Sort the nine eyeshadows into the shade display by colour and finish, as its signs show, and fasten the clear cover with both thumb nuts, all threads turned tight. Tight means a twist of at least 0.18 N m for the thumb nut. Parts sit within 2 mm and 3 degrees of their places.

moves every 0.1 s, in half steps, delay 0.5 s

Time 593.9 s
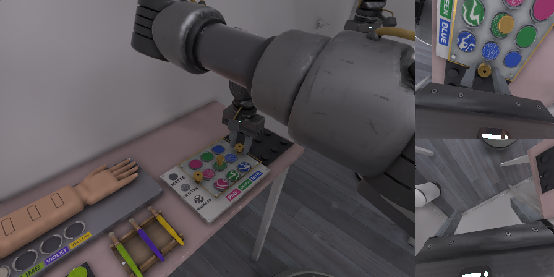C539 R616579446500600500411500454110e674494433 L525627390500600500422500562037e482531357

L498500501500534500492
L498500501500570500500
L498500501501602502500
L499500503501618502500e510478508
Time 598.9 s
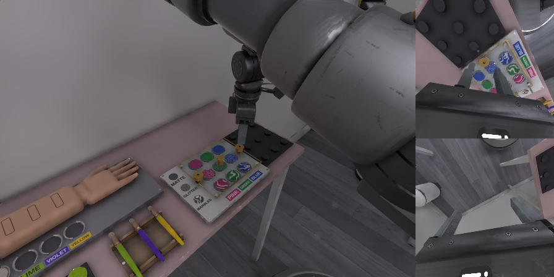C539 R616579446500600500411500454110e674494433 L526611389500600500494500400043e486506356

L503482498500486500500
L501490497500492500500
hold
hold
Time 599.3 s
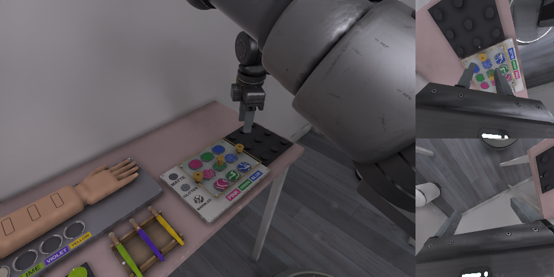C539 R616579446500600500411500454110e674494433 L526601388500600500519500402043e486500354

hold
hold
hold
hold
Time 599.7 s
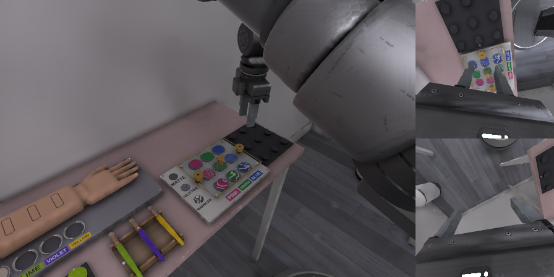C539 R616579446500600500411500454110e674494433 L527598388500600500528500404043e486498353

hold
hold
hold
hold
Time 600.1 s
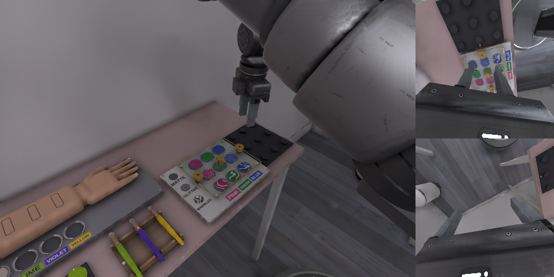C539 R616579446500600500411500454110e674494433 L527598388500600500528500404043e486498353

hold
hold
hold
hold
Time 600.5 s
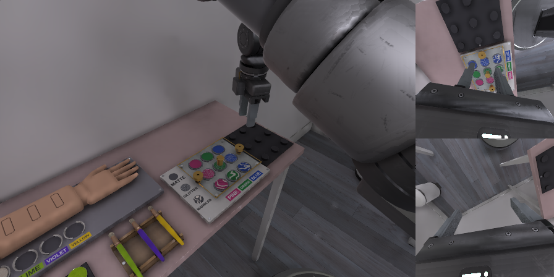C539 R616579446500600500411500454110e674494433 L527598388500600500528500404043e486498353

done
